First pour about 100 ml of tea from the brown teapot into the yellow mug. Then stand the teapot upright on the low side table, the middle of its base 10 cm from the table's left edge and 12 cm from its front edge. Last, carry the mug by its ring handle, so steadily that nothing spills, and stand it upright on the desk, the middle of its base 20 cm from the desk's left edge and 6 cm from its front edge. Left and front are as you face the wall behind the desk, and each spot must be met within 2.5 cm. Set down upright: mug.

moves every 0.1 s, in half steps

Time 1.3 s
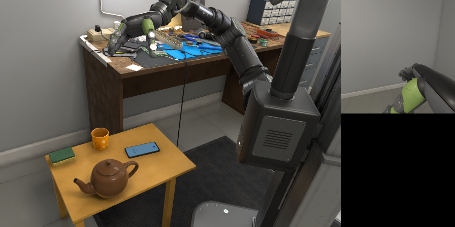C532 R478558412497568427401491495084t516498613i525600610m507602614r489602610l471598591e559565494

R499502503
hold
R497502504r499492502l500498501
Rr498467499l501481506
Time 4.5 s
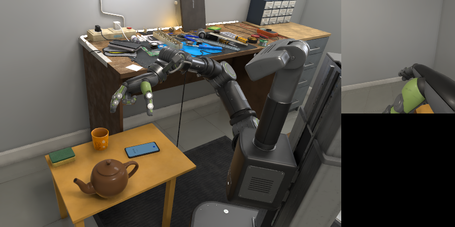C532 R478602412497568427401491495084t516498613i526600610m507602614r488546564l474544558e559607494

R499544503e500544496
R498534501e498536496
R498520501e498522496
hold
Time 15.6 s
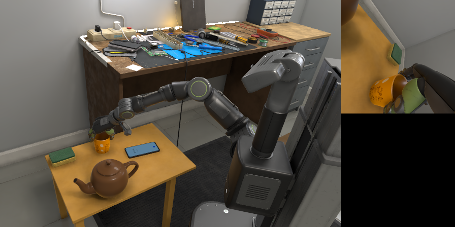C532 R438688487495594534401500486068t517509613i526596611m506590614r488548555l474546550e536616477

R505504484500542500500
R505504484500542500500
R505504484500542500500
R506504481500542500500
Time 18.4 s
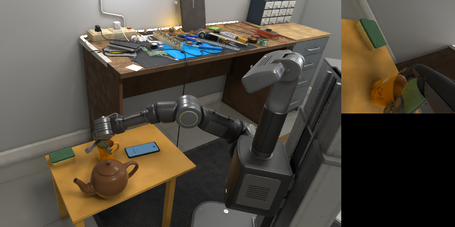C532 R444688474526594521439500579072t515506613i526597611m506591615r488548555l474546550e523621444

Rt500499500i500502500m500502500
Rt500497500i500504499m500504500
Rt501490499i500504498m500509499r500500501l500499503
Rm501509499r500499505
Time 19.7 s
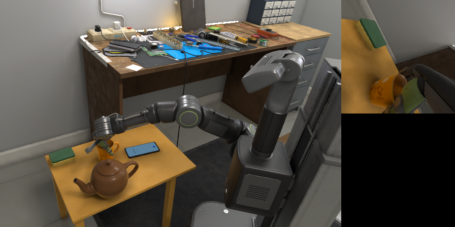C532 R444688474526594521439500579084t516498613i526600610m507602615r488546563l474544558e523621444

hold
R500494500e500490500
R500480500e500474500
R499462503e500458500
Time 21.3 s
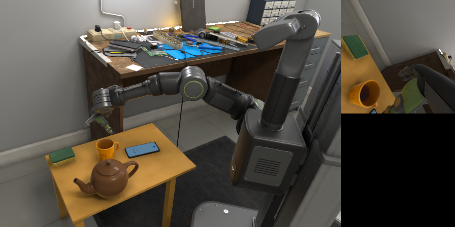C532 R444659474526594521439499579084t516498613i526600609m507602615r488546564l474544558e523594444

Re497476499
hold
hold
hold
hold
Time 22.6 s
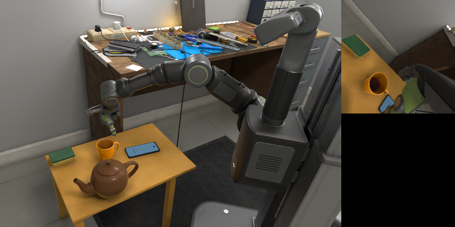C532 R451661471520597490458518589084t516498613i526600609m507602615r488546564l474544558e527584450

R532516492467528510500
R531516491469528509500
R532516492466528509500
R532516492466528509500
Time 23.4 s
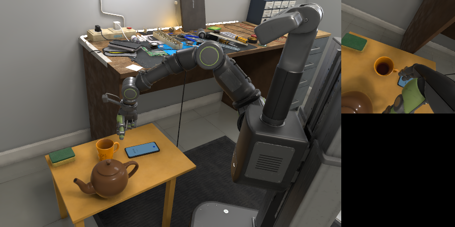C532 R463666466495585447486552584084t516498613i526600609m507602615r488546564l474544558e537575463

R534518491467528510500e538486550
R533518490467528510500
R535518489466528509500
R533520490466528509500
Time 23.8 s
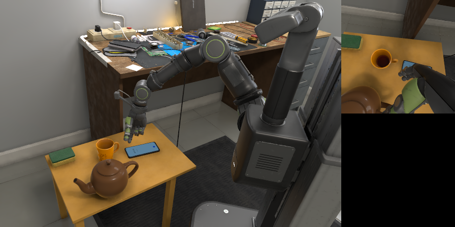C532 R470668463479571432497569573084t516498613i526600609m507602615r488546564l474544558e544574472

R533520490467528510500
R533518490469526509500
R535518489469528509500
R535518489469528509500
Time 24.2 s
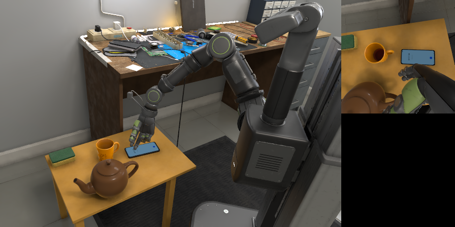C532 R476671461461553425504582557084t516498613i526600609m507602615r488546564l474544558e551575481

R535520489467528510500
R534520487467526510500
R534520487466526509500
R534520487468528508500
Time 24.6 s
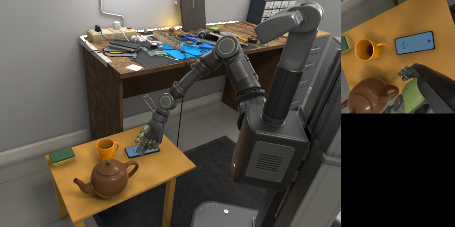C532 R482673458444534424507593536084t516498613i526600609m507602615r488546564l474544558e560580491

R534520487469528509500
R534520487469528509500
R531520486467528510500
R528522485469526509500
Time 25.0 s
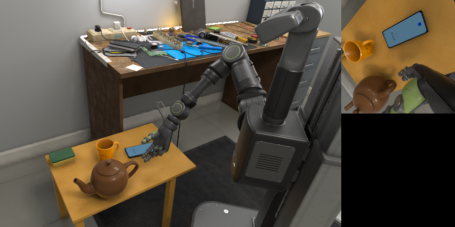C532 R488676456429514431505599515084t516498613i526600609m507602615r488546564l474544558e571590500

R523530484472522508500
R509544482480516506500
R495558482488510504500
R487558489494504501500
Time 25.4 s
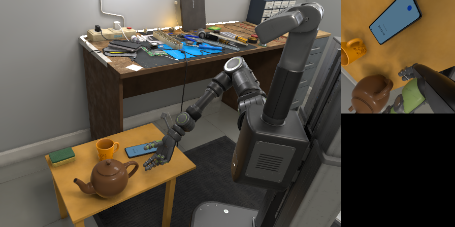C532 R489684452422503437502600503084t516498613i526600609m507602615r488546564l474544558e577605505

R487550493497502499500
R489532497
hold
hold
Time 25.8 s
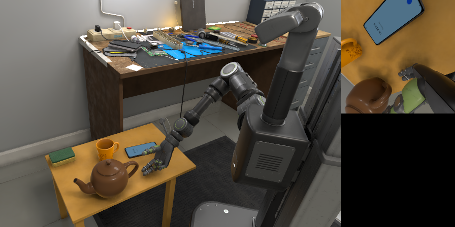C532 R488688451422503438503600502084t516498613i526600609m507602615r488546564l474544558e575612506

hold
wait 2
R497506499
hold
R497506499
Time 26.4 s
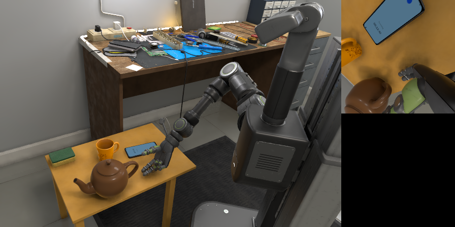C532 R488689451422503438503600502084t516498613i526600609m507602615r488546564l474544558e575612506

hold
hold
R483506493
R469506484
R458508479
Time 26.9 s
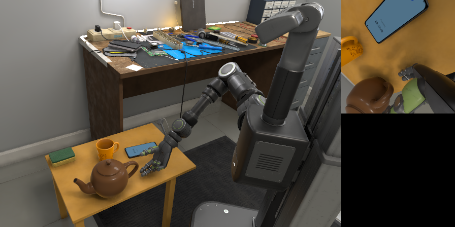C532 R485689450422503438503600502084t516498613i526600609m507602615r488546564l474544558e571612506

R458506479
R458506479
R458506477
R460508476
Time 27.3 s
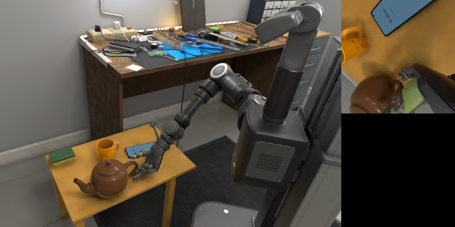C532 R477689445422503438503600502084t516498613i526600609m507602615r488546564l474544558e562613504

R463508476
R470508482
R477506487
hold
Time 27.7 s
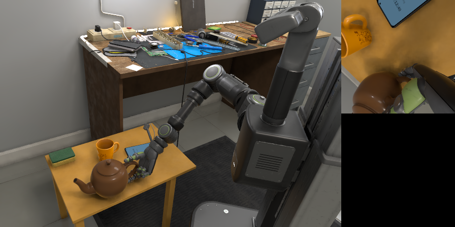C532 R472690441422503438503600502084t516498613i526600609m507602615r488546564l474544558e556614501

R495502498
hold
hold
hold
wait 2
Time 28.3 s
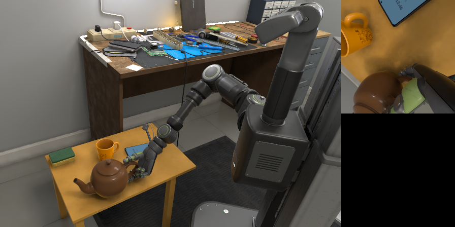C532 R471690441422503438503600502084t516498613i526601609m507602615r488546564l474544558e555614501

R499504503
Ri499499500
hold
R499502503i500499501
Ri500498501
Ri500499500
Rt500507500
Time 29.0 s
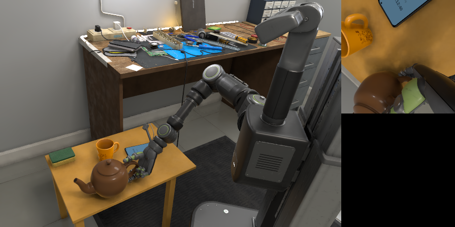C532 R471690442422503438503600502084t516498613i526600609m507603614r488546564l474544558e555614501

Rt500513500
Rt500513500i500500501
Rt500501500i500499501m500499500
Rt500501501i500496502m500496501r500500499l500500499
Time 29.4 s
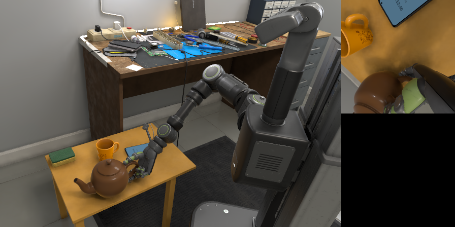C532 R471690442422503438503600502078t516508613i526601609m506603614r488546564l474544558e555614501

Rt500502501m500495501r500500497l500500498
Rt500506501i500495502m500494501
Rt500506500l500500498
Rr500500498
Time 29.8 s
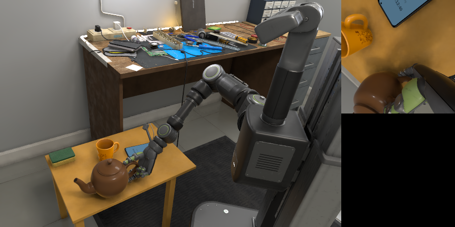C532 R471690442422504438503600502076t516508614i526599610m506601615r488546561l474544556e555614501

Rr500500498l501500498
Ri499496501r500500498
Rt500508500i499495502m501493501r500500498l500500498
Rt501521498i499489503m500487501r500501498
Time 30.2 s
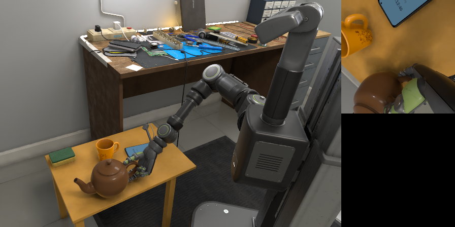C532 R471690442422504438503600502076t516508614i526599610m506601615r488546559l475544554e555614501

Rt503535493i499483503m500479500
Rt503539491i498482503m500478500r500501498l500501499
Rt503539491i498481503m501477500
Rl500501499
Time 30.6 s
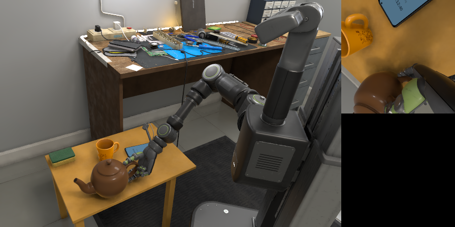C532 R471690441422504438503600502072t516511614i527597611m505600614r488547556l474545552e555613501

Rr500501499
Rl500500499
R500502500
R500498500
R500490500
R499482503
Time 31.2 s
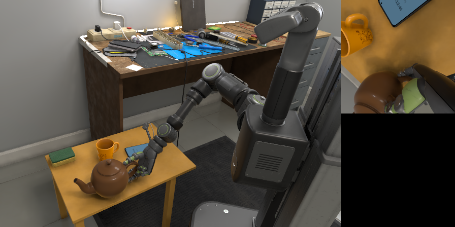C532 R471689441422504438504600502072t516512614i527598610m505601614r488548556l474545551e555612501

R499474503
R496468502t503536491i496480503m502475500
R497470499
R497474499
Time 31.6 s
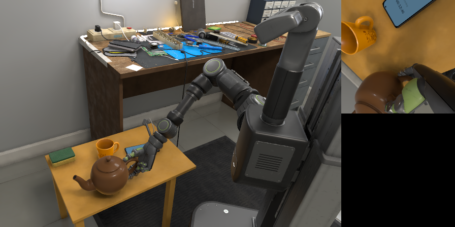C532 R471684442422506438505600503072t516513614i527600610m505602614r488548556l474545551e555607500

R499484498
R497490499
Rt503534492i496478504m503473501
R498498501497500506500
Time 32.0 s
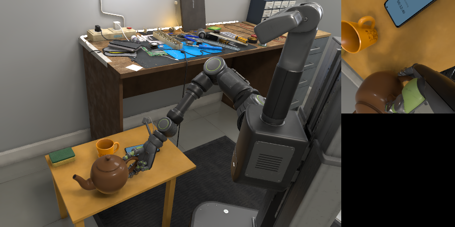C532 R471683441422506438505600503072t516513614i527600610m505602614r488548556l474545551e555605500

hold
hold
R501476502496500505500
R501452502
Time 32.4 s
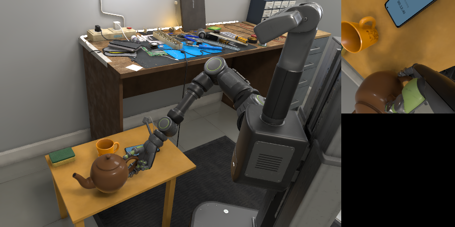C532 R471681442422505438504600503072t516513614i527599610m505602614r488548556l474545551e556605500

R498428501497500506500
R502422504
R509428522497502504500
R517442545497502499500
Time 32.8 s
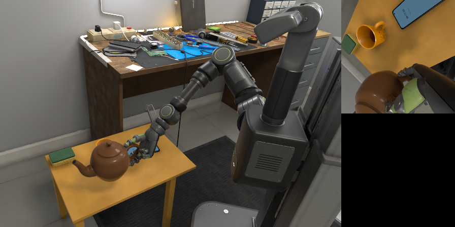C532 R472667444421505438503600503072t516513614i527599610m505602614r488548556l474545551e560593499

R524462564498504496500
R527478574500504496500
R532486578503506496500e555474496
R531490581503506496500e555480496
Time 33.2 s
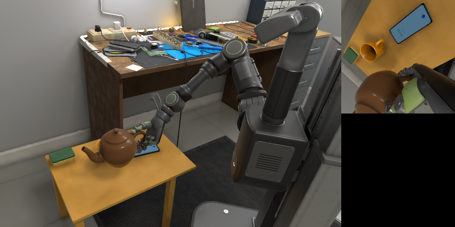C532 R478663458420510441509599505071t516513614i527599610m505602614r488548556l474545551e570584497

R530488579501506497500t503535491i495480503m504473500e552484496
R532492578500504496500e535472484
R532490578502504495500e510450463
R531490581502506495500e493442452
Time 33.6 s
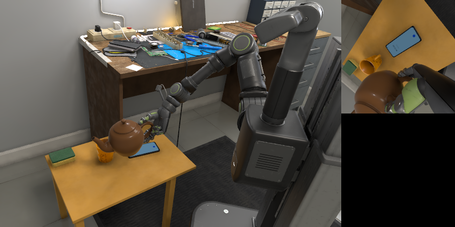C532 R484661472419516443515599507072t516512614i527598610m505602614r488548556l474545551e575577493

R527486583503506496500e491450453
R530486584501506497500
R532486583501506497500
R532490578500506496500e489480474
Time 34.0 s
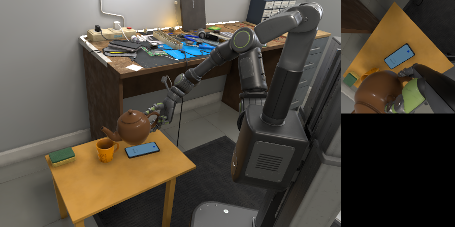C532 R490658487418521447520598508072t516512614i527598610m505601614r488548556l474545551e573570485

R528508571502504495500e470486477
R523526560503504494500e458498484
R510528537504502491500e454498481
R499514516508502485500e450490465
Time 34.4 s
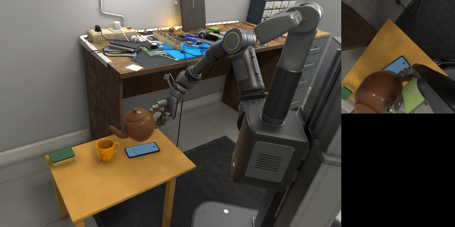C532 R494662498419529449527596511072t516512614i527598610m505601614r488548556l474545551e565568481

R491494500509500479500e454480450
R489484497509500477500e461480443
R487476498509500479500e464484440
R485474497509500479500e467488441
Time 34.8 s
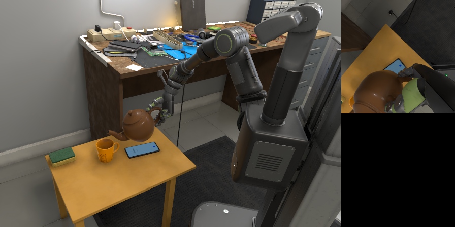C532 R492660497425546452543588518072t516512614i527598610m505601614r488548556l474545551e555565470

R486474494509500479500e471492445
R486474494508500480500e475496452
R487476498506500486500e481498463
R488478499504500491500i494481503m505473500e486498473
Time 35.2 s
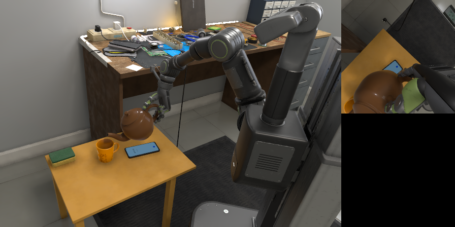C532 R490656495433559455555580524072t516512614i527598610m505601614r488548556l474545551e548564459

R494486501e495498487
R496494502500500500500e503498496
Re506498503
Re509496504
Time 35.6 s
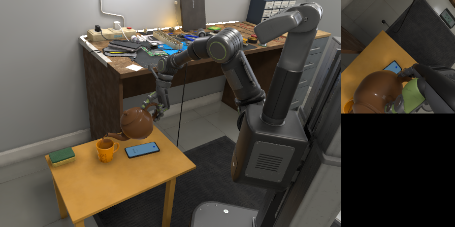C532 R489655495434561456557578524072t516511614i526598611m507601614r488548556l474545551e547565457

hold
R501498502
R501498502
hold
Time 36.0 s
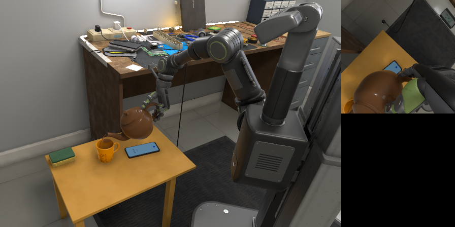C532 R489655495434561456557579524072t516511614i526598611m507601614r488548556l474545551e547565457

hold
hold
hold
R497494499500500500500
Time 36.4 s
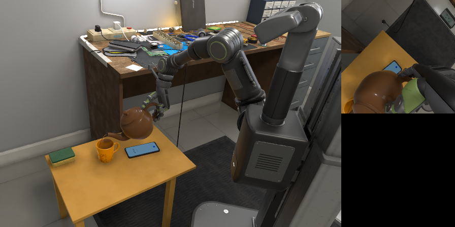C532 R489655495434561456557579524072t516511614i526598611m507601614r488548556l474545551e547565457

R495488498501500497500
R495488498501500497500
Ri494483503m503473500
R499498503
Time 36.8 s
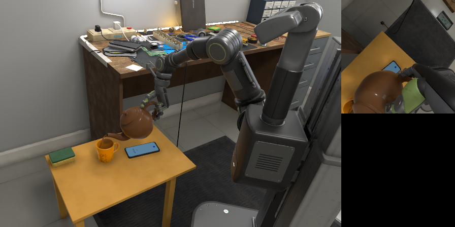C532 R488653495436564457559576526072t516511614i526598611m507601614r488548556l474545551e546565455

hold
hold
hold
hold
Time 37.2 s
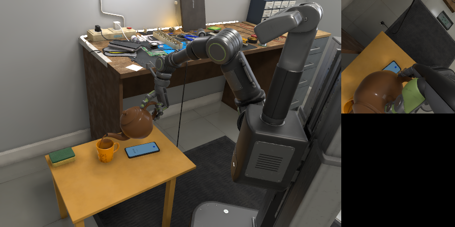C532 R488653495436564457559576525072t516511614i526598610m507601614r488548556l474545551e546565455

hold
hold
hold
hold
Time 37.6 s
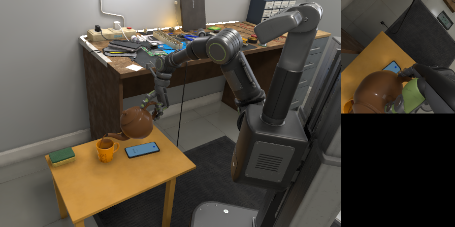C532 R488653495436564457559576525072t516511614i526598610m507601614r488548556l474545551e546565455

hold
hold
hold
hold
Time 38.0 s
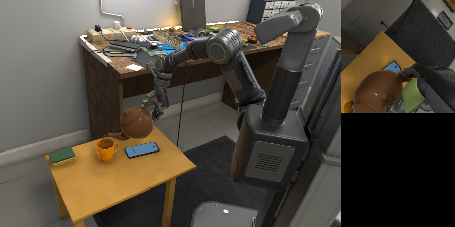C532 R488653495436564457559576525072t516511614i526598610m507601614r488548556l474545551e546565455

hold
hold
hold
hold
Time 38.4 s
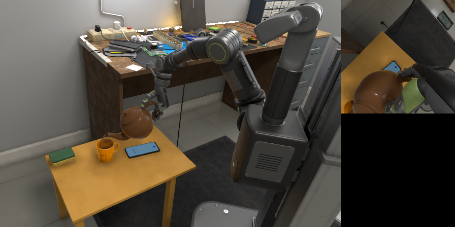C532 R488653495436564457559576525072t516511614i526598610m507601614r488548556l474545551e546565455

hold
hold
hold
R496494500500500500500
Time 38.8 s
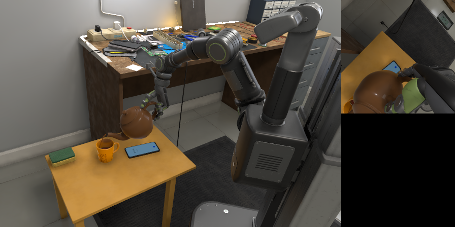C532 R488653495436564457559576525072t516511614i526598610m507601614r488548556l474545551e546565455

R493490499501500497500
R495490498501500497500
hold
hold
